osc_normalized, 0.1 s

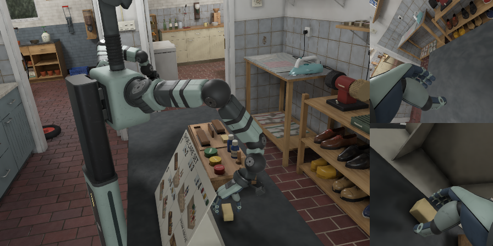R 176 -532 28, 0 0 -100, -85 53 0, 59, tips 12 4 105, 17 76 106, 3 75 105, -11 75 102. L 423 320 203, 0 0 -100, -97 -26 0, 41, tips 13 -13 105, 17 -66 105, 3 -66 106, -10 -66 102. Base. Camera -365 -1191 728, 48 79 -39, 84 -54 -8

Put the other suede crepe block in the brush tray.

[0.000, 0.000, 0.000, 0.000, 0.000, 0.000, -0.30, 0.000, 0.000, 0.000, 0.000, 0.000, 0.000, 0.000, 0.000, 0.000, 0.000, 0.000, 0.000, 0.000, 0.000, 0.000, 0.000, 0.000, 0.000, -0.02, 0.000, 0.000, 0.000, 0.000, 0.000, 0.000, 0.000, 0.000, 0.000, 0.000, 0.000, 0.000, 0.000, 0.000, 0.000]
